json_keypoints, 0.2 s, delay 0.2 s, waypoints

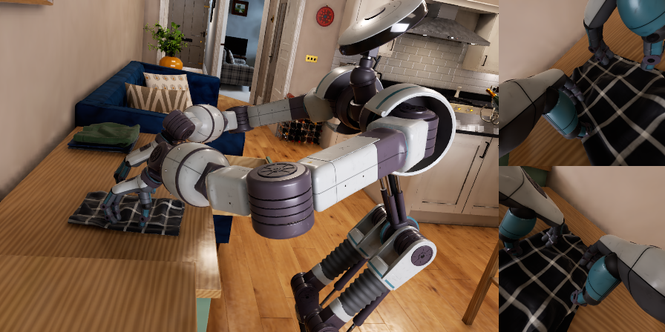R 764 -116 874, 1 1 -100, 99 15 1, 70, tips 21 13 153, 30 103 154, 6 103 154. L 775 33 841, 0 0 -100, -95 32 0, 60, tips 21 -18 153, 30 -97 154, 6 -98 154. Base. Camera 659 1045 1436, -20 -91 -35, -98 16 15
{"right": {"points": [763.0, -116.5, 994.2, 719.9, -122.3, 873.6, 808.9, -108.9, 874.8], "thumb": [20.8, 12.8, 153.4], "index": [29.9, 103.1, 154.4], "middle": [5.6, 103.3, 154.3]}, "left": {"points": [774.5, 32.6, 960.5, 737.1, 45.7, 840.5, 812.5, 20.3, 840.6], "thumb": [21.2, -17.6, 152.8], "index": [29.8, -97.0, 154.4], "middle": [5.9, -98.0, 153.9]}, "base": [0.0, 0.0, 0.000]}

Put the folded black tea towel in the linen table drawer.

{"right": {"points": [762.2, -117.5, 984.5, 721.0, -123.0, 863.2, 810.3, -109.8, 865.9], "thumb": [20.9, 12.5, 153.4], "index": [29.8, 103.2, 154.4], "middle": [5.7, 103.5, 154.3]}, "left": {"points": [774.8, 33.8, 956.0, 736.0, 45.9, 836.3, 811.2, 20.2, 835.8], "thumb": [21.2, -17.1, 152.9], "index": [29.8, -97.2, 154.4], "middle": [5.9, -97.4, 154.2]}}
